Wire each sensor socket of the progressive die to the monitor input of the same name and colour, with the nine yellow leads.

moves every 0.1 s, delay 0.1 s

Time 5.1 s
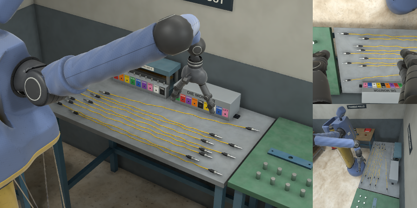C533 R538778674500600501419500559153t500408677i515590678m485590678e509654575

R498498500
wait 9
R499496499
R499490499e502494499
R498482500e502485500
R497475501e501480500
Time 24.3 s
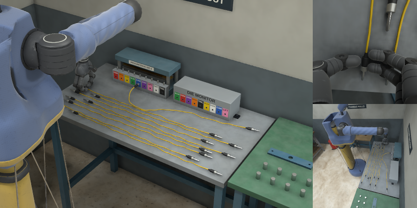C533 R399856833500600500447500415011t500482656i515516658m485515658e467715769

R499500500i500498503
R499501500t500501501i500499501m500499501
R499501499t500511495i500492496m500491496
R499500499t500518490i500487492m500485492
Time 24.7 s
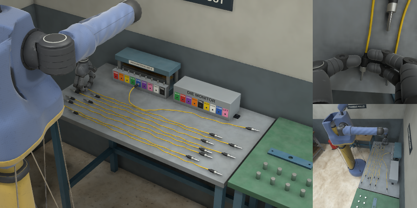C533 R399857833500600500447500415009t500482658i515513659m485514660e467716769

Rt500518490i500486493m500485492
hold
Rm500485492
Rt500517490i500486492m500484492
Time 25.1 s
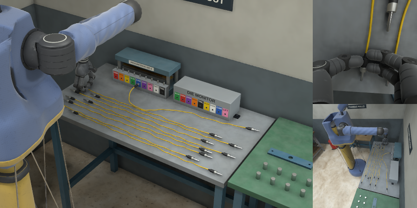C533 R399857833500600500447500415005t500486657i515512659m485513659e467716769

hold
R499493500
R499482500
R501473499500502500500
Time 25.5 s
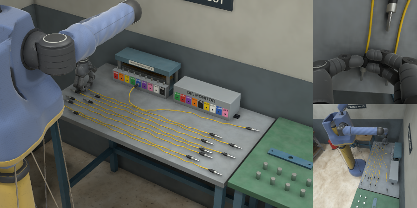C533 R399856833500600500447500415005t500486657i515512659m485513660e467715769

R505468498500505499500
R516469497500513496500
R529476494499523492500
R540486492499531489500e505493498
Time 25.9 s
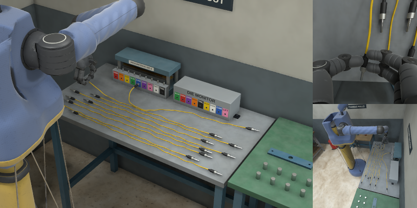C533 R403843832502600500439502421005t500486657i515512659m485513660e472708767

R544495492499535488500e498490501
R547499492499537488500
R547499492499538487500e492490504
R548499492499538487500e488486506
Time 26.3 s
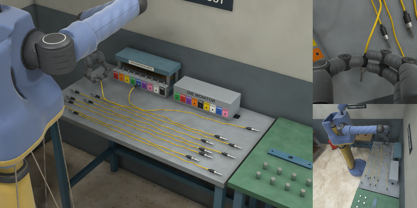C533 R422840829517598494409513461004t500486657i515512659m485513660e474704765

R548498492499537487500e485486507
R548502492499536487500t500517489i500485492m500483491e491499505
R546507493499535488500e494514504
R537512493499528490500
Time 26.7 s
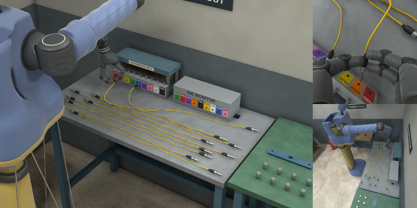C533 R447841824528594478408532521004t500486657i515511659m485513660e471700767

R524515496499518493500e488514507
R511513497500510496500e488509506
R502505499
R500502499
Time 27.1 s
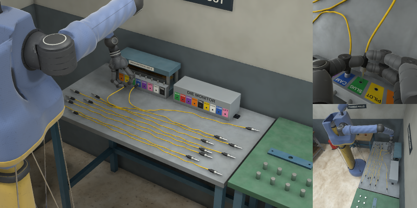C533 R457847823528591470419539543004t500486657i515511659m485513660e468704768

R499501499
hold
hold
hold
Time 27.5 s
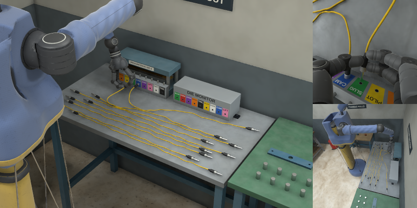C533 R457848823529591470419539543004t500486657i515511659m485513660e468704768

R500500501
R502500503
R503500505
R504499507
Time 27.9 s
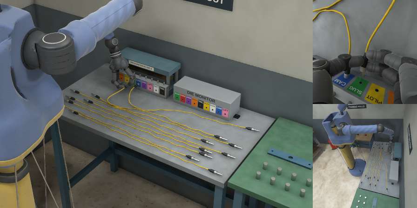C533 R457848823529591470419539543004t500486657i515511659m485513660e468705769

R505498508500499500500
R506498510
R506498511
R508498513502499499500
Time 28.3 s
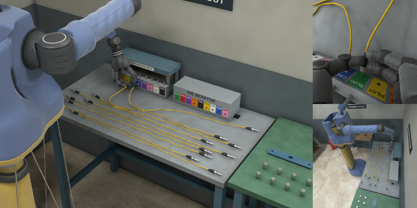C533 R460848827529591470418539542004t500486658i515511659m485513660e466706769

R509499515503499498500
R510498517
R507498512
hold
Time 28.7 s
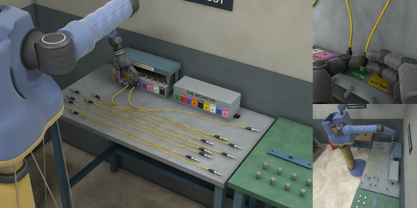C533 R462848831530591473418539542004t500486658i515511659m485513661e465707770

R507498511500501499500
hold
Rt500518488i500485492
R504498507t500511493i500492495m500490493
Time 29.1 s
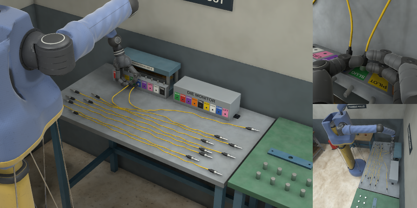C533 R463848831531591474418540541004t500486658i515511659m485513661e464708770

R502498504t500498498i500505499m500503497
R501498502t500488502i500514501m500512499
R500498501t500486503i500515502m500514500
R498497500t500488502m500514501
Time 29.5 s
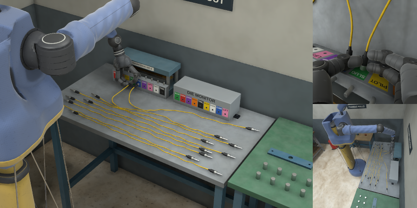C533 R463849831531591474418540541012t500482657i515516659m485515659e466707770

R496496500t500496499i500504500m500512501
R494492500t500500499i500501500m500508501
R493488500
R493487498
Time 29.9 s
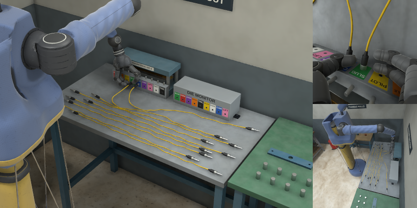C533 R462848831531591474418540542034t500472658i515526660m485530660e466706770

R493489495499499501500m500498500
R488489490500492503500m500495500e506485497
R479488486500484506500
R470489482500475509500
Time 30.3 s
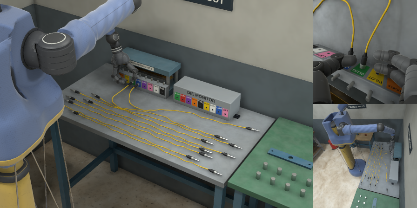C533 R459843829530592475415538537033t500472659i515526660m485529660e467700769

R463492479500469511500
R461496478500466513500m500499500
R460498478500465513500e529499483
R460498479501465513500
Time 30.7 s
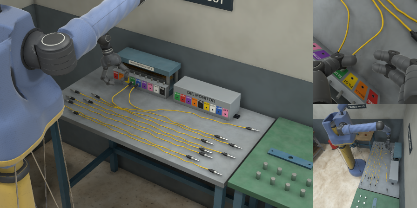C533 R444840821524596488403524496032t500472659i515526660m485527660e475690764

R461501479500464514500
R462506480500466513500
R464514481500468512500e511508494
R473520486500476510500e507513497
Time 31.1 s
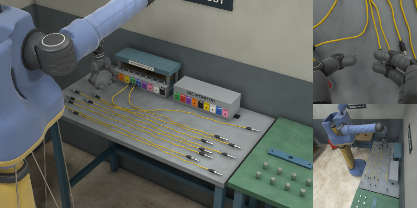C533 R427841812510599498416507446032t500472659i515526660m485526660e484690758

R483522492500486506500
R492517496501494503500e504519499
R497509498501498502500e509518495
Re506512496
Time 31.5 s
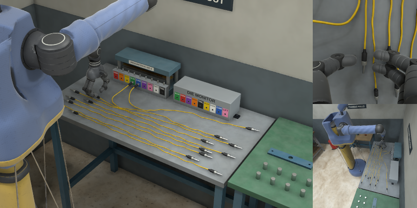C533 R418850808501600500432500427032t500472659i515526660m485526660e485696758

R499500499
hold
hold
R500503501t500504500i500496500m500496500e501509500
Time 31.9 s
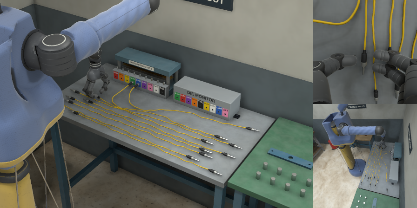C533 R418851808500600500432500427032t500472659i515526660m485526660e487698757

R501507503t500505500i500495500m500495500e502518499
R501510502500499500500i500495500m500495500e503521498
R500511500t500503500i500495500m500495500
R501505502500500499500t500503500m500497500e501513500
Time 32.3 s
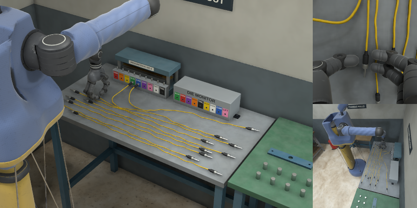C533 R419854809500600500432500426023t500477659i515522660m485522660e488704756

R501503502t500499500i500499500m500499500e500510501
R500500502t500502498i500497499m500497499
Rt500506496i500494497m500494497
Rt500508496i500493497m500492497
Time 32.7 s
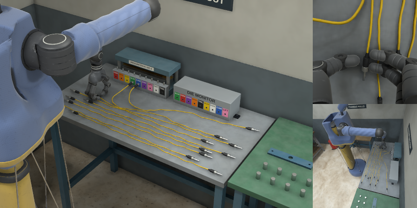C533 R420856810501600499432500426018t500478658i515519660m485519660e488706756

Rt500500502i500502501m500502501
hold
Rt500496503i500499502m500503502
R499500499
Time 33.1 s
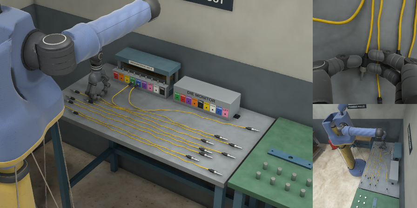C533 R420856810501600499432500426013t500482658i515517659m485517659e488706756

R499502499t500499500i500495500
Ri500495500
Ri500495500
Ri500495500
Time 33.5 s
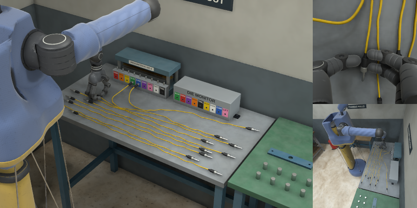C533 R420857810501600500432500426013t500480658i515513660m485517660e488707756

Ri500495500
Ri500498500
Rt500507497i500496497m500495498
Rt500514493i500490494m500489495
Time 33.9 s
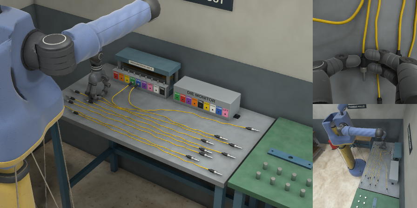C533 R420857810500600499432500426011t500480658i515509660m485517660e488707756

Rt500520489i500486491m500484492
R499499500
Ri500485491
Rt500517490m500485493
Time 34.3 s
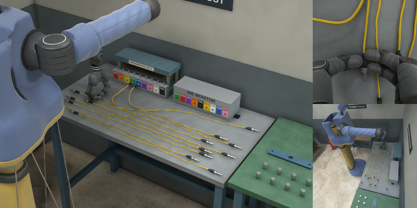C533 R420857810500600499433500426005t500484657i515508659m485515659e488707756

hold
Ri500484491
hold
hold
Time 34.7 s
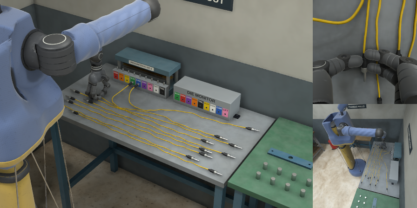C533 R420857810500600499433500426005t500484657i515508660m485515659e488707756

R499489500
R500478500500501500500
R503470500500503501500
R508468500499507502500t500518489m500484492
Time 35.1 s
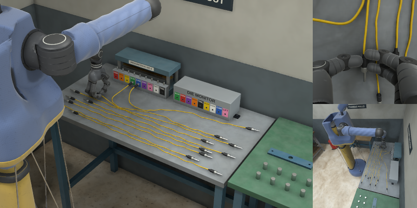C533 R420852810500600500432500427005t500484658i515508660m485515659e489704755

R520472500498516505500e526489479
R532481501497526508500
R542490501496533510500
R545498500496535510500
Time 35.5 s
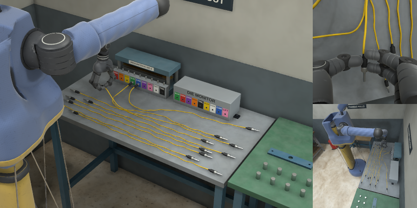C533 R429841811493600498417493445005t500484658i515508660m485514660e501699746

R546499501496536510500e540521456
R544499501496536511500e537520456
R544499501496536511500e534522455
R544501500496536510500e530523455
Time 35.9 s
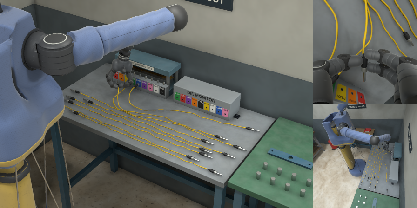C533 R449840811476597500403476497005t500484658i515508660m485514660e519707727

R543505499496534510500e526525455
R540510499497532509500e521524461
R529514499498524507500
R517514500499515504500
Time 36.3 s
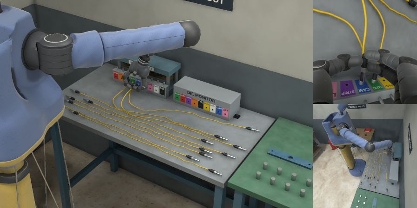C533 R469844811463592512422462550005t500484658i515508660m485514660e531719705

R507511500500507502500
R500506500
hold
hold
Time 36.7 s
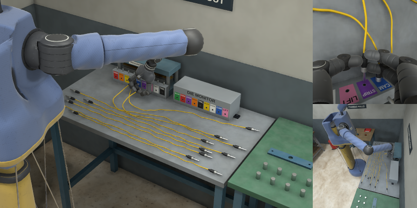C533 R473848812461591515429460557005t500484658i515508660m485514660e532722703

hold
R500498500501500498500
R501497501503500498500
R501497502502499499500
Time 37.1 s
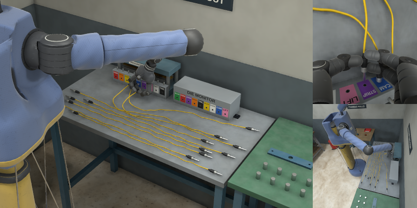C533 R473848812462591516428460557005t500484658i515508660m485514660e532722702

R501498503
R502499505
R503499507
R505498509
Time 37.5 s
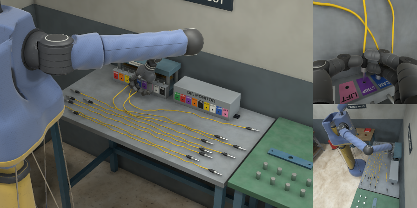C533 R474848813463591517427460556005t500484658i515508660m485514660e532722703

R506498510
R507498511
R508498513501501499500
R509498515
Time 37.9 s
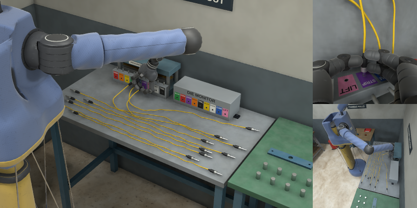C533 R477848817462591517427460556005t500484658i515508660m485514660e531722706

R510498516e493498513
R509497514501501499500
hold
Rt500516491i500486493m500487493
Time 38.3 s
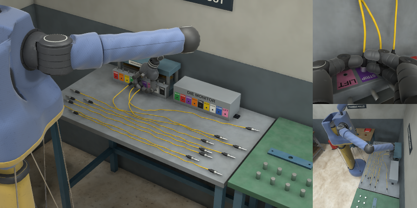C533 R478848820464591519426460553004t500484658i515508660m485513660e529722707

Rt500514493i500488494m500489494
R508497511t500512494i500489495m500490495
R505497508t500507495i500496496m500496496
R503497505t500497499i500508499m500505499
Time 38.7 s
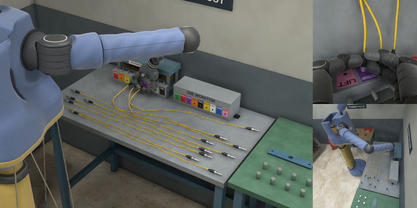C533 R478848820464591519425460553005t500484658i515508660m485514660e530721707

R502497503t500489502i500517500m500512500
R501497502t500488503i500516501m500512500
R499495502t500491501i500512501m500513501
R498493502t500497499i500505500m500513501
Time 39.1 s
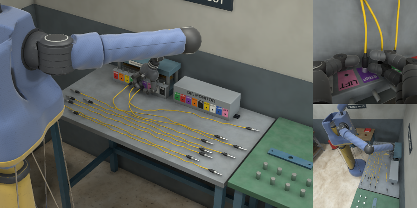C533 R479849819464591519426460554022t500475660i515521660m485518659e530722706

R500490500m500512502
R502486498
R500486497m500506501
R496488496499499500500m500503500
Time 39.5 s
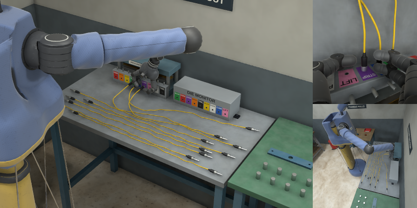C533 R479846819464591519427460555034t500472659i515526660m485530660e531720705

R484489492500492498500m500498500
R472488488501484496500m500495500
R459490486502475493500m500494500e489483524
R450492484503468491500e484480533
